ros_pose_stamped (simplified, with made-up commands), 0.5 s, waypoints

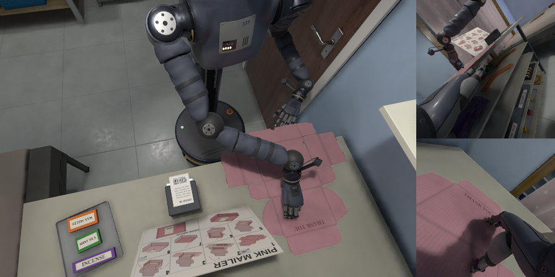R 659 56 837, 7 -1 -100, 99 -15 7, 96, tips 15 -13 123, 21 104 125, 4 106 125, -13 107 121, -28 104 102. L 296 247 739, 28 -38 -88, -53 71 -47, 30, tips 55 -104 74, 27 -143 97, 4 -154 102, -17 -142 102, -40 -123 85. Base. Camera 634 -320 1739, -35 17 -92, 36 93 4
right_pose: {position: {x: 0.6587, y: 0.0556, z: 0.8373}, orientation: {x: 0.757, y: 0.652, z: 0.023, w: 0.027}}
right_gripper: {position: 0.0960}
right_thumb: {thumb_x: 0.0148, thumb_y: -0.0125, thumb_z: 0.1225}
right_index: {index_x: 0.0208, index_y: 0.1039, index_z: 0.1248}
right_middle: {middle_x: 0.0043, middle_y: 0.1064, middle_z: 0.1252}
right_ring: {ring_x: -0.0129, ring_y: 0.1067, ring_z: 0.1214}
right_little: {little_x: -0.0278, little_y: 0.1040, little_z: 0.1023}
left_pose: {position: {x: 0.2960, y: 0.2468, z: 0.7392}, orientation: {x: -0.305, y: 0.921, z: -0.229, w: 0.074}}
left_gripper: {position: 0.0297}
left_thumb: {thumb_x: 0.0553, thumb_y: -0.1037, thumb_z: 0.0744}
left_index: {index_x: 0.0268, index_y: -0.1430, index_z: 0.0971}
left_middle: {middle_x: 0.0044, middle_y: -0.1536, middle_z: 0.1020}
left_ring: {ring_x: -0.0171, ring_y: -0.1417, ring_z: 0.1017}
left_little: {little_x: -0.0397, little_y: -0.1233, little_z: 0.0850}
base: {forward: 0.0000, left: 0.0000, turn_left: 0.000}

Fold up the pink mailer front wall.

right_pose: {position: {x: 0.6584, y: 0.0552, z: 0.8315}, orientation: {x: 0.755, y: 0.655, z: 0.023, w: 0.026}}
right_thumb: {thumb_x: 0.0150, thumb_y: -0.0115, thumb_z: 0.1232}
right_index: {index_x: 0.0208, index_y: 0.1066, index_z: 0.1241}
right_middle: {middle_x: 0.0042, middle_y: 0.1062, middle_z: 0.1250}
right_ring: {ring_x: -0.0129, ring_y: 0.1066, ring_z: 0.1215}
right_little: {little_x: -0.0279, little_y: 0.1044, little_z: 0.1020}
left_pose: {position: {x: 0.3099, y: 0.2433, z: 0.7659}, orientation: {x: -0.305, y: 0.920, z: -0.232, w: 0.078}}
left_gripper: {position: 0.0290}
left_thumb: {thumb_x: 0.0550, thumb_y: -0.1047, thumb_z: 0.0745}
left_index: {index_x: 0.0269, index_y: -0.1435, index_z: 0.0969}
left_middle: {middle_x: 0.0044, middle_y: -0.1527, middle_z: 0.1030}
left_ring: {ring_x: -0.0174, ring_y: -0.1446, ring_z: 0.0977}
left_little: {little_x: -0.0397, little_y: -0.1243, little_z: 0.0840}
base: {forward: 0.0000, left: 0.0000, turn_left: 0.001}
